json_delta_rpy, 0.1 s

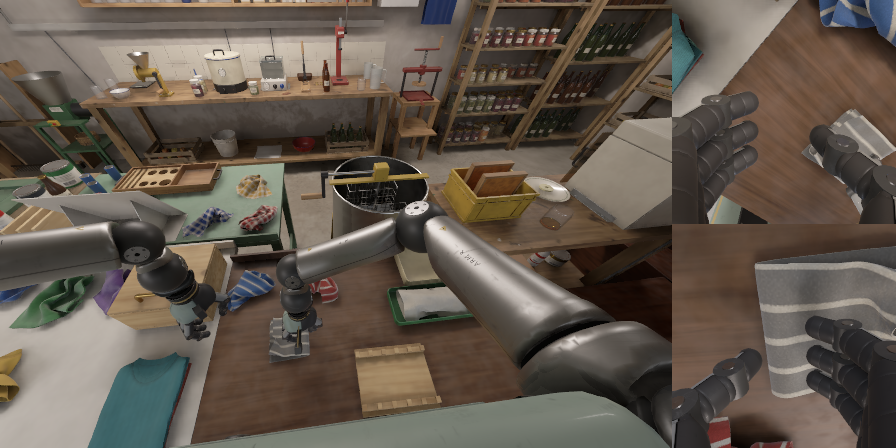R 385 70 41, 0 4 -100, -3 100 4, 32, tips 0 -26 145, 23 24 147, 0 24 146, -23 24 147. L 396 297 167, -1 0 -100, 64 -77 -1, 38, tips 0 28 145, 23 -27 147, 0 -27 147, -23 -27 147. Base. Camera 135 -6 776, 68 -8 -73, -11 -99 0

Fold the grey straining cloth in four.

{"right": {"position": {"x": 0.5, "y": 0.9, "z": -3.9}, "rotation": {"roll": 0.4, "pitch": 0.1, "yaw": -0.5}}}
